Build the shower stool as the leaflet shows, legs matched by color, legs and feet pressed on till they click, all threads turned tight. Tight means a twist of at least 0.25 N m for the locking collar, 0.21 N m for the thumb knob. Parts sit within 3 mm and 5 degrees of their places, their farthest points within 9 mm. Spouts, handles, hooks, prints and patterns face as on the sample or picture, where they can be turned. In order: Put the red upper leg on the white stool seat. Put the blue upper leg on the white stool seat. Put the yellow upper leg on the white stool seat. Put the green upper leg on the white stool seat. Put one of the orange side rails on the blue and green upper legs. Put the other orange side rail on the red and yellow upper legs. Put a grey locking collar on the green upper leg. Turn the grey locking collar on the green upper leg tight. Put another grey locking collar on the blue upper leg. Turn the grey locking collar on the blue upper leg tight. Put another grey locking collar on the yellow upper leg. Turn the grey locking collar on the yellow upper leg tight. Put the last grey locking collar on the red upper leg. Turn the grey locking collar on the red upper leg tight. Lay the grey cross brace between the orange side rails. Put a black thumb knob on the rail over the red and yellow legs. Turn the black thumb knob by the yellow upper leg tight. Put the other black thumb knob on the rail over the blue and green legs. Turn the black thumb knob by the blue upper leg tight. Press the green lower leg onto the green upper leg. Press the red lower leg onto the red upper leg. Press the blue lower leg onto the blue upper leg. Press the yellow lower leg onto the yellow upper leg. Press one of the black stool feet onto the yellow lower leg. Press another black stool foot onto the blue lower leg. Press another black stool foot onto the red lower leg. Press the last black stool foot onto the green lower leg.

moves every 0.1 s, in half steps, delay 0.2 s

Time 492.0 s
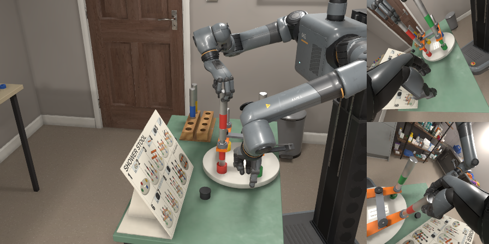C527 R534636569500600498549498413019t516529623i525566624m506563624r486542557e551617667 L545667489500600500515500401049t517486624i526421625m506420624r487459567e621578479

R498532501t504530488i499482494m500486494
R499532502
R499534502t505532487i498481494
Rt505533486i498481493m500485493
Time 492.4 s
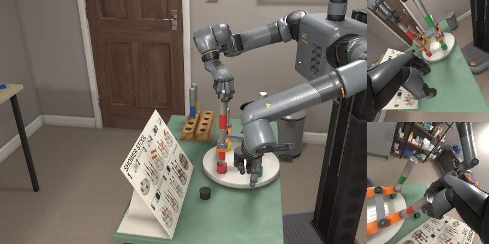C527 R534637569499600498549498413019t516529622i525566624m506562623r486542557e552618667 L546667489499600500515500401049t517486624i526421625m506420624r487459567e621578479

hold
R498534501t505534485
Rt505535485i498480493m500484493
R496502499500500500500t506536483m500484492
R496506499501500498500i498479492
R498514499t506536484i498479493
R499508502502500499500t505535485m500484493
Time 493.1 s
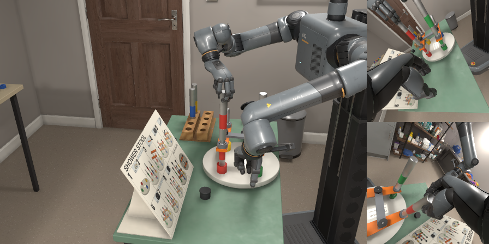C527 R534636569499600498549498413019t516529622i525566624m506563623r486542557e552618667 L546667489499600500515500401049t517486624i526421625m506420624r487459567e621578479

R500498500t505534485i498480493m500485493
R500496500t505533486
Rt504532487i498480493
Rt504531487i498481493m500486493
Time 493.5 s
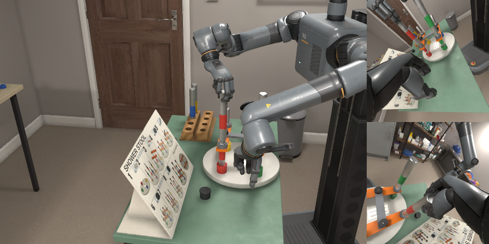C527 R533636569500600498548498413019t516529622i525566625m506563624r486542557e551617667 L545667489500600500515500401049t517486624i526421625m506420624r487459567e621578479

hold
R500496500t504527490i499483494m500487494
Rt502513497i499492498m500494498
R500498500t500499500i500501500m500501500
